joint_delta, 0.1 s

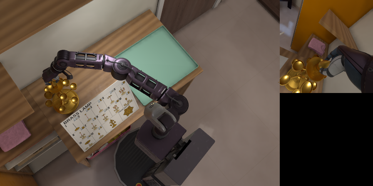R joints 95 -4 -83 37 104 -65 -27, 617 130 338, -1 0 -100, 41 91 0, 13, tips 13 22 105, 13 57 106, 6 36 62, -8 34 55, -18 33 50. Torso joints 678. Base. Camera 28 262 1688, 16 -27 -95, -75 -66 6

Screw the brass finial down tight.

R510522469562472535610487t501515497i502488497m500500497r500500497l501500498 B500500500
